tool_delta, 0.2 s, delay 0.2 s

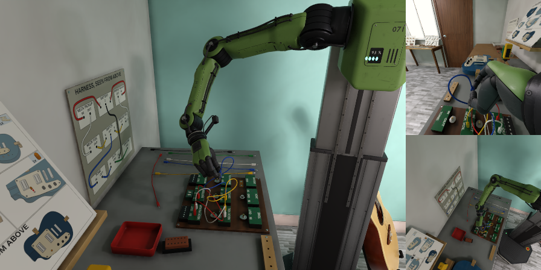R 48 438 708, 55 79 -28, -24 -17 -96, 0, tips 17 35 106, 19 54 109, 7 45 62, -10 44 56. Base. Camera 1412, -1 38 92, 100 2 0

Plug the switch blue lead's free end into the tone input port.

R551501565487507528500t503518489i504483487m500500500r500500500
